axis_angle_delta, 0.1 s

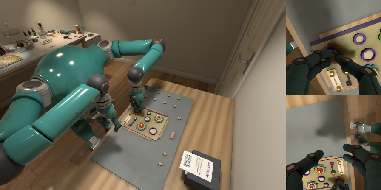R 380 -149 127, 0 -1 -100, -99 13 0, 40, tips 0 -29 146, 12 28 147, -12 28 146. L 393 64 43, 0 0 -100, 93 -38 0, 7, tips 0 12 144, 12 -11 145, -12 -12 145. Base. Camera 690 -394 641, -36 64 -67, 88 47 -3

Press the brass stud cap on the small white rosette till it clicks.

right position: 0.0 0.0 0.0; thumb: 0.0 0.0 0.0; index: 0.0 0.0 0.0; middle: 0.0 0.0 0.0
left gripper: 0.7; thumb: 0.0 0.0 0.0; index: 0.0 0.0 0.0; middle: 0.0 0.0 0.0
